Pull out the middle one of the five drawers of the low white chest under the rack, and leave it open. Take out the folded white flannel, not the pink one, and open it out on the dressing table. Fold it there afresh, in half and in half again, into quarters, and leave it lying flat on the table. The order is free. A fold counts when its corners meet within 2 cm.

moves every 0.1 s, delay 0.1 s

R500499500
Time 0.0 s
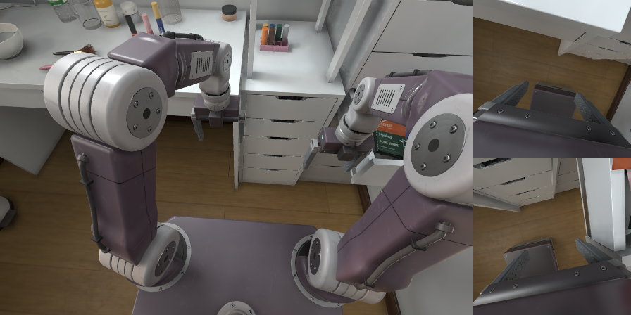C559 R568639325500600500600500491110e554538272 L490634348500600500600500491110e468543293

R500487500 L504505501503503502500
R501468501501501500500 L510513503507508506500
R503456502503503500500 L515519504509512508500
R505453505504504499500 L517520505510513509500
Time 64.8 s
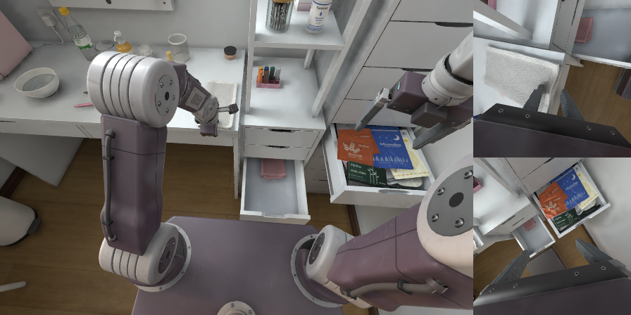C559 R586597322507598516591500458110e549537257 L482658378504590543491543410041e468550307

L499499498498500501490
L500498504498500500490
L500499505499500500491
L500498506500500500491
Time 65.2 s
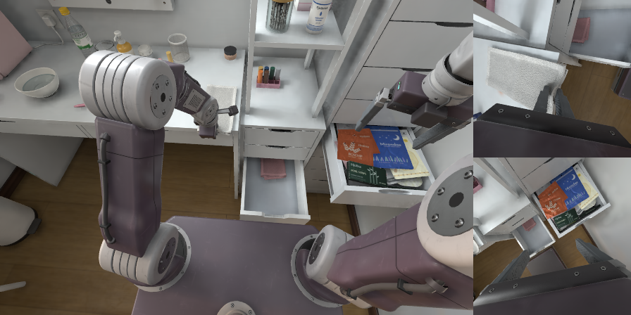C559 R586597322507598516591500458110e549537257 L482657376504591542491542410017e467549305

L500497505
L500492506
L500486506
L500482506500500500495
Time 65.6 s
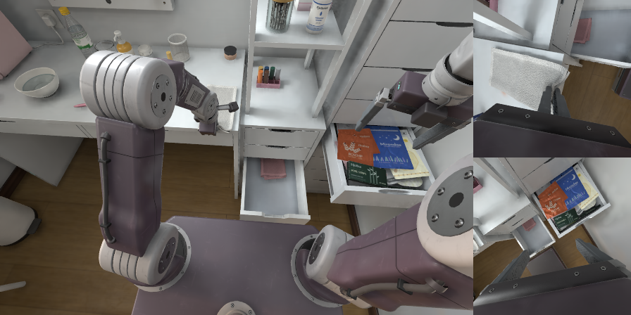C559 R586597322507598516591500458110e549537257 L482655379504591542491542410007e467549306

L500482505
L500488503
hold
hold
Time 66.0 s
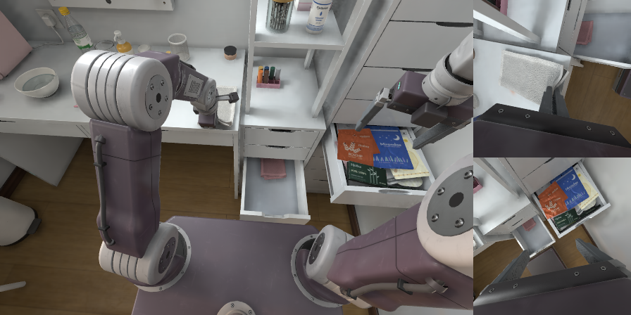C559 R586597322507598516591500458110e549537257 L483649381504591542491542410005e467548304

hold
L500484512498500500500
L501469525496500500500
L503468535496500500500
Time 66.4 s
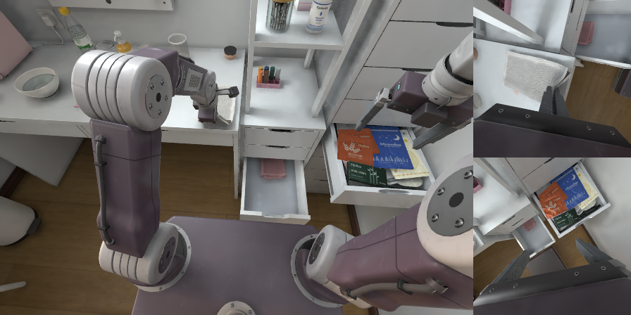C559 R586597322507598516591500458110e549537257 L483644384504591540491541409005e466548304

L503476540498500501500
L503487544
L504496546
L503506544503500499500
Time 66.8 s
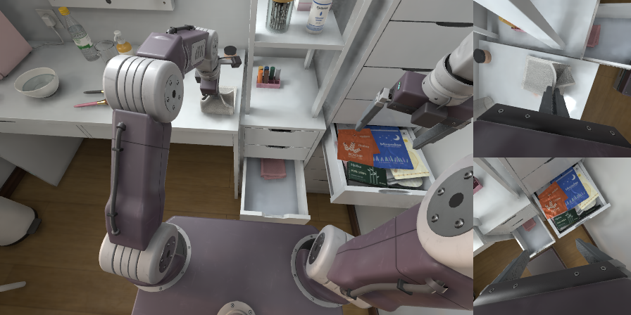C559 R586597322507598516591500458110e549537257 L484636401503593537491537407005e468556314

L503513540504500499500
L502518534506500499500
L502522528507500499500
L502524525508500499500
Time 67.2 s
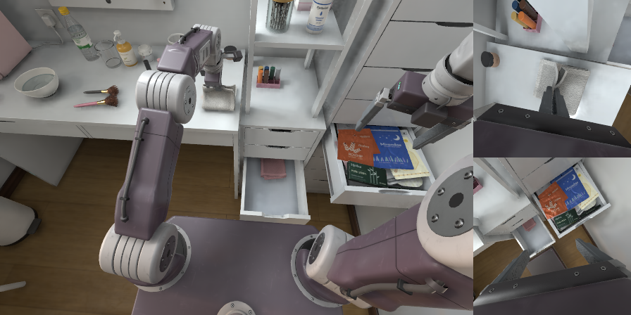C559 R586597322507598516591500458110e549537256 L486643417504591541491541409005e470571326

L502523522507499500513
L501514514505499500500
L500503505503500500525
hold
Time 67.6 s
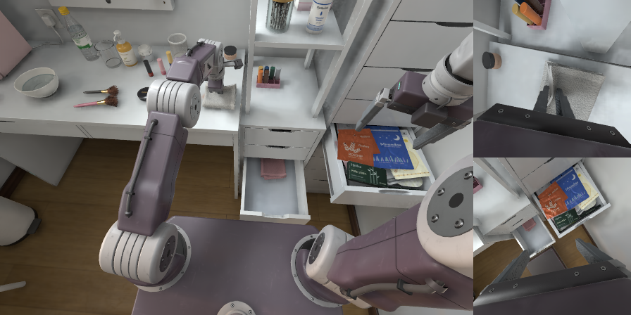C559 R586597322507598516591500458110e549537256 L487650424504588547492547412032e470579330

L499497499
L500498500
L500499500
hold
